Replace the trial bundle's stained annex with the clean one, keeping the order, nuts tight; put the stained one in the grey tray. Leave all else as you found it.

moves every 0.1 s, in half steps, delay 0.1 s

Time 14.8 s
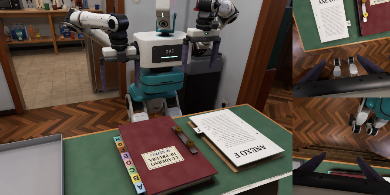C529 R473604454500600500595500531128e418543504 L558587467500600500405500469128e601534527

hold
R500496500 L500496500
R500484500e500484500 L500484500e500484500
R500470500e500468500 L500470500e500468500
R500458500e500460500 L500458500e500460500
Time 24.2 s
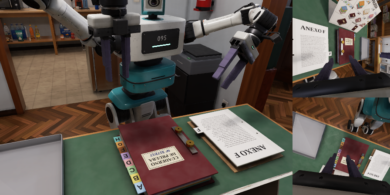C529 R479566391501600500585500553042e415511429 L567583420440571463439430463064e625534516

L529560491468500552500e531628543
L532556494469500549500e514622535
L531552495473500543500e502606519
L526546495476500539500e492604510
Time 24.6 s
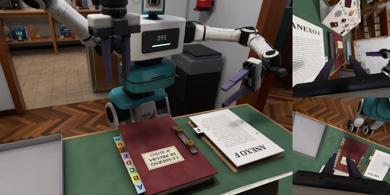C529 R479566391500600500585500552042e415511429 L574596419420534451471406482064e632561526

L520536495480500533500e482608504
L517530499483500525500e478592501
L513522499490500516500e482560499
L504510500495500509500e491526500
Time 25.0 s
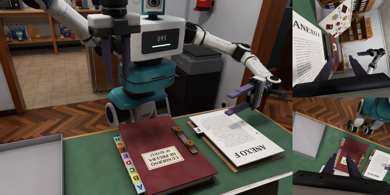C529 R479566391500600500585500553042e415511429 L578603418415506448494400497064e628586526

L500502500e497506499
hold
R500500500
hold
R499500498500504500500
R497500497500510496500
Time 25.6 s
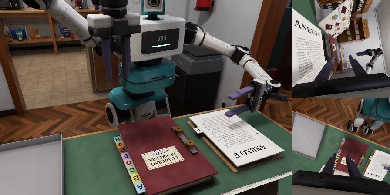C529 R479566391500600500585500552042e415511429 L578604418415505448496400498064e628587526

R496502495500518491500
R494502492502524486500e475512509
R493502490503532481500e469514514
R492504488504540479500e465522514
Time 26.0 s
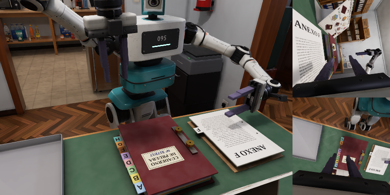C529 R478566390509600500592492538042e410514431 L578604418415505448496400498064e628587526

R493506485506544475500e460528514
R497506484511550471500e457534513
R502506484516554467500e456542514
R506506484521558464500e455550512
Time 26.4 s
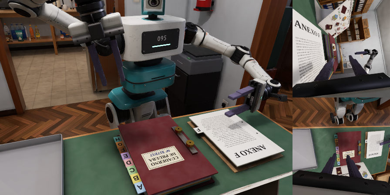C529 R477567387526597500596474508042e403519433 L578604418415505448496400498064e628587526

R512506483526560460500e456558509
R520506482531560457500e458566508
R530506484539558456500e466572502
R542502485547556454500e473578494
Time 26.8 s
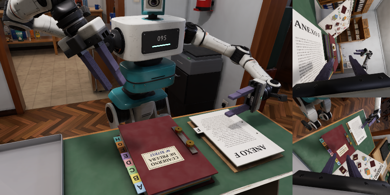C529 R480569383558582500572449453042e391536435 L578604418415505448496400498064e628587526

R553498487554554454500
R565492493562548452500e490586483
R574490499567540454500e501588473
R578496508571530463500e513590466
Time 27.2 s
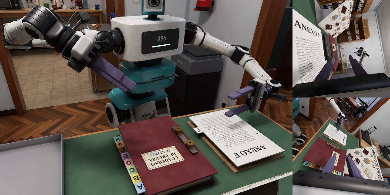C529 R493568381583555503528462412042e389554431 L578604418415505448496400498064e628587526

R580512525569514478500e530584456 Le500500500
R578532546561498494500e545576449
R577544568552484509500e561566441
R574554581545476521500e575554438
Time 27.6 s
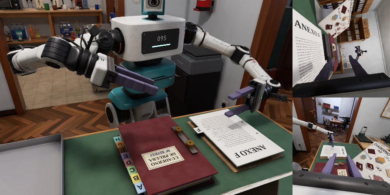C529 R511572388589540520519507402042e399572420 L578604418415505448496400498064e628586526

R572552582534474531500e588534434
R568552572521474537500e595520437
R560556554506476537500e595500444
R554562528492480536500e592486452
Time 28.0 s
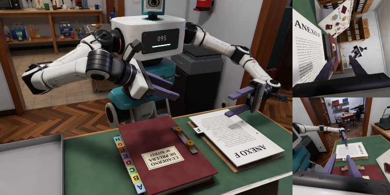C529 R526584405571552547533534412042e419576406 L578604418415505448496400498064e628587526

R547564503482482537500e591474459
R539562484474484536500e590466466
R531556473470486536500e587460474
R522548466466488535500e581452481
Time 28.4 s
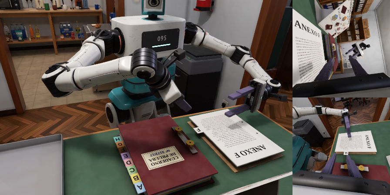C529 R535597406550573547535533412042e435572400 L578604418415505448496400498064e628587526

R515536460465490534500e569446488
R507526457466492531500e563448493
R501516453467496528500e556450499
R499506454469498527500e552452503
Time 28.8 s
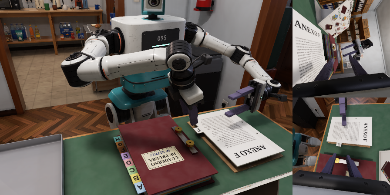C529 R539606396522594527536517408042e454558397 L578603418415505448496400498064e628587526

R495498456471498524500e542460505
R495492460476498520500e534462507
R494492468479500516500e525472506
R496492476483500512500e522478505
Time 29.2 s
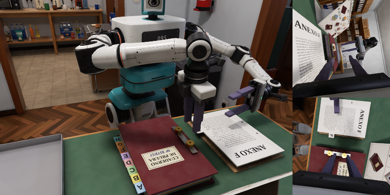C529 R538605388506599509535506407042e461551398 L578604418415505448496400498064e628587526

R499494483490500507500e515484504
R498496490495500502500
hold
hold
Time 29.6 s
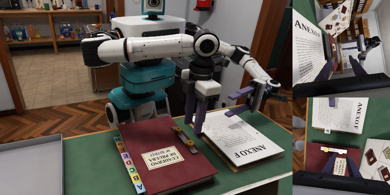C529 R537604384500600500535500406042e464548399 L578604418415505448496400498064e628587526

hold
R501512502
R501526502
R502540504
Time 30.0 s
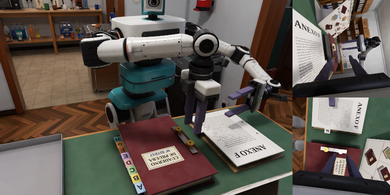C529 R537606384500600500535500406042e464549398 L578604418415505448496400498064e628587526

R502552504
R502558504
R502556504
R502544504
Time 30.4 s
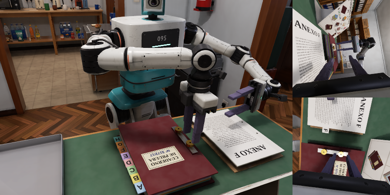C529 R537616385500600500535500406042e464554398 L578604418415505448496400498064e628587526

R501530502
R501514502
R500504500
hold
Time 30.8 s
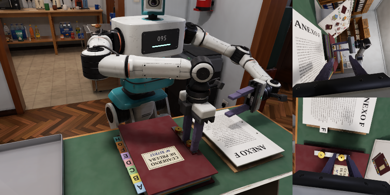C529 R538623385500600500535500406042e463557397 L578604418415505448496400498064e628587526

R500500500500500500474
hold
R500500500
hold
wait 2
